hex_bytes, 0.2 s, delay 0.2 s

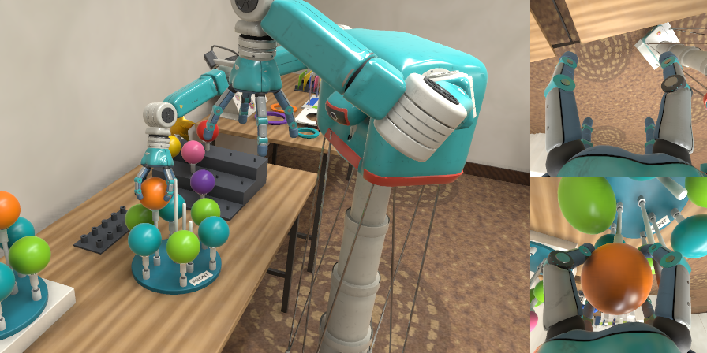R -249 620 1135, 0 92 -38, 75 -25 -61, 81, tips 0 -50 123, 46 0 123, 0 45 123, -48 0 123. L -1 279 749, 0 100 0, -25 0 97, 126, tips 0 73 123, 73 0 123, 0 -73 123, -73 0 123. Base. Camera 1602, 3 43 90, 100 -7 0

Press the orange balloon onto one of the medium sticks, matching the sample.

7FF7F97F08008008006E180076080D8F882083280D8E7827706820826800800800800800800000800800800800800800800800800800800800800800800
